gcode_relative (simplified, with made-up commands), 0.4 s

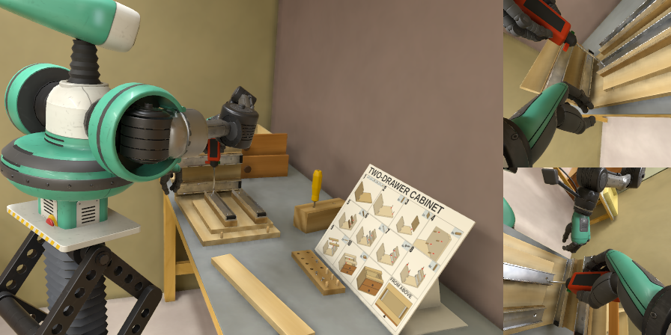R 549 146 223, 33 24 -91, -66 75 -4, 36, tips 14 19 125, 21 69 125, 4 70 125, -13 70 121, -29 64 109. L 436 231 82, 17 26 -95, -99 0 -17, 12, tips 16 -33 125, 24 -61 125, 7 -60 125, -10 -40 66, -21 -39 60. Base. Camera -508 -983 646, 71 64 -30, 68 -73 5

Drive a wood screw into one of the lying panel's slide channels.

T1 G91 G1 X0.0 Y0.0 Z2.8 A0.0 B0.0 C0.0 S20.9
T1 M100 (little) -1.0 0.5 0.3
T2 G91 G1 X0.0 Y0.0 Z0.0 A0.0 B0.0 C0.0 S12.6
